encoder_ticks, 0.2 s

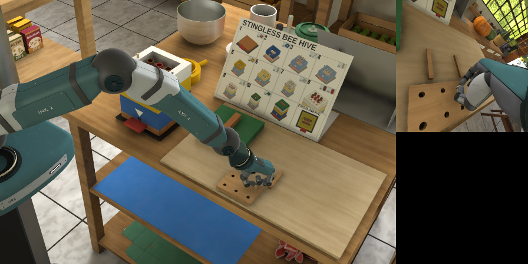R joints -44 59 78 5 0, 544 494 30, 0 0 -100, 72 70 0, 0, tips 18 35 106, 19 54 108, 7 44 69. Torso joints 708. Base. Camera 904 -393 1053, -41 63 -66, 82 57 4
1544,2720,2941,2110,2048,0,18,35,106,19,54,108,7,44,69,708,0,0,2048

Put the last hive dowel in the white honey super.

1544,2720,2940,2111,2048,0,18,38,105,19,51,106,7,44,67,708,0,0,2048
